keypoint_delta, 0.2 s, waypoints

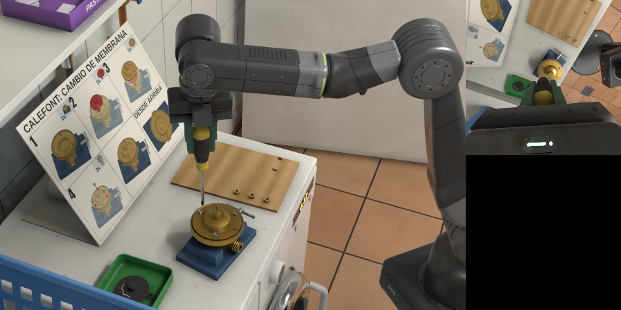R -47 900 1054, 1 100 0, 99 -1 13, 29. Camera 1152, 1 66 75, 100 -1 0

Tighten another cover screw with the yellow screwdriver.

R497500495513499485481500516
